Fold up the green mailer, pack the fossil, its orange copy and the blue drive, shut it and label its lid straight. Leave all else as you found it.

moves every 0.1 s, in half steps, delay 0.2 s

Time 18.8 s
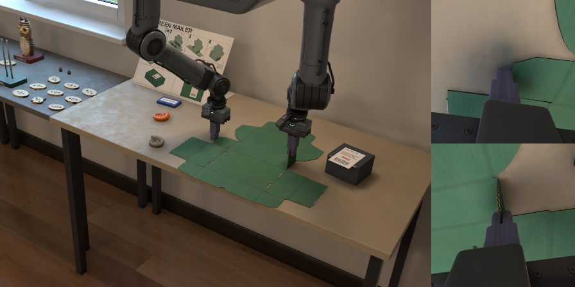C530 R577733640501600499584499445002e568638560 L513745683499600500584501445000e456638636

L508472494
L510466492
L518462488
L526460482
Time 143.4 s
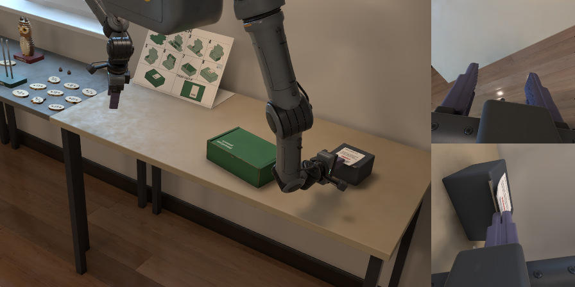C530 R612723619565520573514402515000e553644533 L421710678482597519522523405064e383589699

R446438487500502502500 L596500494492520494500
R418452500 L616500494490526492500
R400472516500502500500 L624498494488528490500
R398488526498504500500e464518507 L630498492488530490500
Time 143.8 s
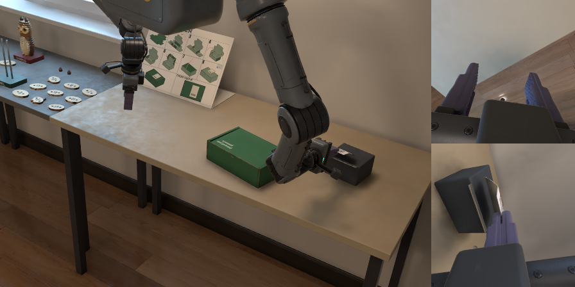C530 R600711616565522572515402516000e556638518 L441710677489598515508516402064e390600700

R393496530 L632500492488530492500
R393496528500502502500 L632500490488528492500
R394494526500504502500 L632498490488528490500e588546506
R393494528498504500500 L632498490488530490500e592536506
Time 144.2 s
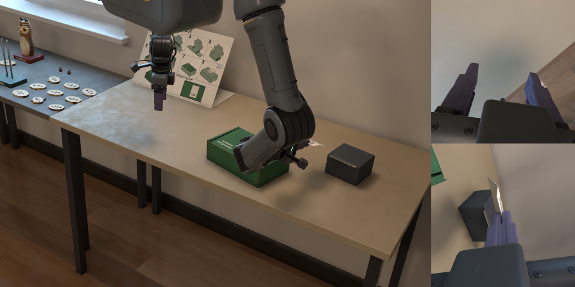C530 R577709621567524571517403517000e546643520 L471709675499600507487507401064e407614700

R393494530 L630498492488530490500
R396496526500502502500 L630498490488528490500
R404498524498504502500 L626498490488528490500
R416496522e424510521 L618498490488526492500
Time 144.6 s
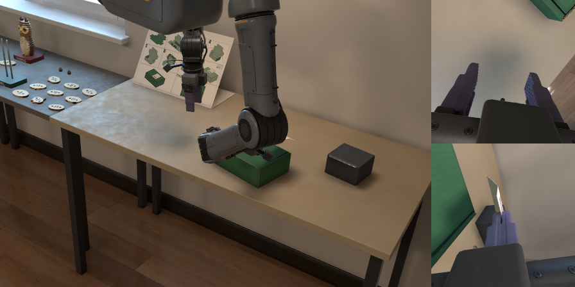C530 R553708627568525569518403517000e531648526 L500709673507600497465500406064e427621701

R434496519500502502500e428504509 L596498494492522494500
R454498509e444500505 L570498493494516494500
R476500506e470498503 L536500497496508496500
L512500500
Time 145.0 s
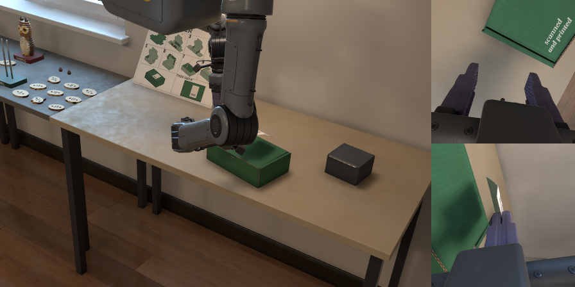C530 R538707631569526567519403518000e516649529 L522709671511599488449495414064e444624699

R500500500
hold
hold
hold
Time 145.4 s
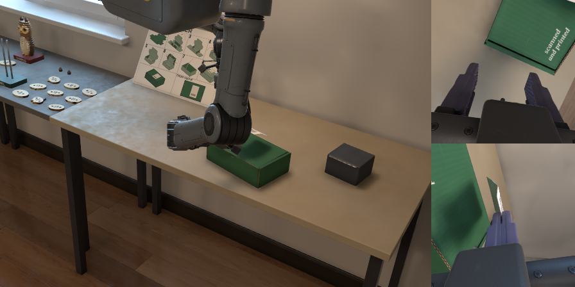C530 R537707631569526567519403518000e515649529 L523709671512599487448495415064e445624699

L496500500
hold
hold
hold
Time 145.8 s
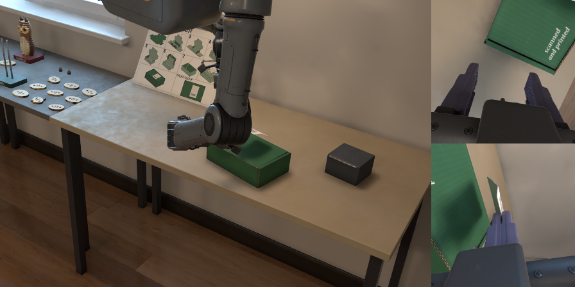C530 R537707631569526567519403518000e515649529 L523709671512599488448495414064e445624699

R502512498 L518504480502506500460
R504524498 L541508457502512500460
R506528498 L563512437504516498460
R504528502 L573514429504518498460
